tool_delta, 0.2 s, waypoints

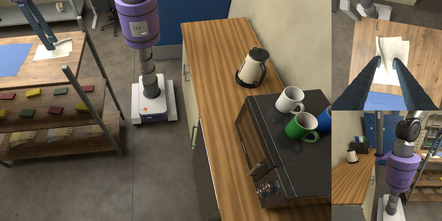R -748 740 1029, 2 100 0, 12 0 -99, 50. Camera 1933, -4 83 56, 100 5 0

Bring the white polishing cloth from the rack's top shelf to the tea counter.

R494498512500499500500
